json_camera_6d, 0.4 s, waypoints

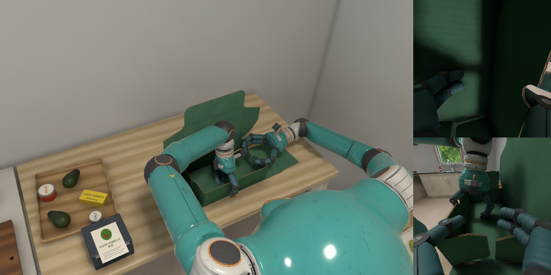R 154 62 1336, -86 42 -27, -49 -60 63, 58, tips 0 -39 137, 12 38 139, -12 34 138. L 70 176 1315, 7 83 55, 49 45 -74, 58, tips 0 37 136, 12 -38 138, -12 -38 138. Base. Camera 1028, 3 -74 -67
{"right": {"position": [0.154, 0.062, 1.336], "rotation": [-0.101, -0.678, -0.728, -0.493, -0.601, 0.629], "gripper": 0.058, "thumb": [0.000, -0.039, 0.137], "index": [0.012, 0.038, 0.139], "middle": [-0.012, 0.034, 0.138]}, "left": {"position": [0.070, 0.176, 1.315], "rotation": [0.869, -0.322, 0.376, 0.490, 0.454, -0.744], "gripper": 0.058, "thumb": [0.000, 0.037, 0.136], "index": [0.012, -0.038, 0.138], "middle": [-0.012, -0.038, 0.138]}, "base": [0.000, 0.000, 0.000]}

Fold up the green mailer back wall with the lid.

{"right": {"position": [0.155, 0.069, 1.345], "rotation": [-0.075, -0.646, -0.760, -0.501, -0.634, 0.589], "gripper": 0.060, "thumb": [0.000, -0.039, 0.138], "index": [0.012, 0.038, 0.139], "middle": [-0.012, 0.038, 0.139]}, "left": {"position": [0.069, 0.186, 1.326], "rotation": [0.872, -0.320, 0.371, 0.482, 0.425, -0.766], "gripper": 0.074, "thumb": [0.000, 0.036, 0.136], "index": [0.012, -0.056, 0.140], "middle": [-0.012, -0.056, 0.141]}, "base": [0.000, 0.000, 0.000]}
